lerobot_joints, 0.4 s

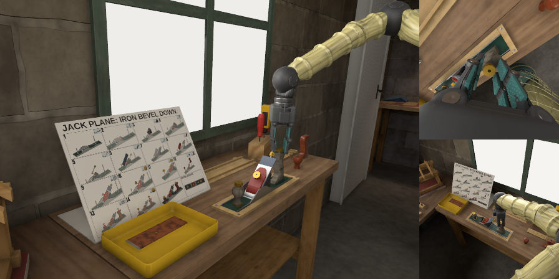R joints 135 51 28 106 -68 -61 -61, 706 -398 136, 0 0 -100, -100 -10 0, 29. Torso joints 680. Base. Camera 773 658 426, 17 -95 -26, -98 -18 3
{"j1.pos": 134.8, "j2.pos": 50.5, "j3.pos": 27.9, "j4.pos": 106.1, "j5.pos": -68.2, "j6.pos": -61.4, "j7.pos": -60.7, "grip.pos": 26, "t1.pos": 679.6, "forward.pos": 0.0, "left.pos": 0.0, "turn_left.pos": 0.0}

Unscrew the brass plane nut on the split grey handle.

{"j1.pos": 137.7, "j2.pos": 46.1, "j3.pos": 21.8, "j4.pos": 106.0, "j5.pos": -63.3, "j6.pos": -56.8, "j7.pos": -13.1, "grip.pos": 26, "t1.pos": 680.1, "forward.pos": 0.0, "left.pos": 0.0, "turn_left.pos": 0.0}
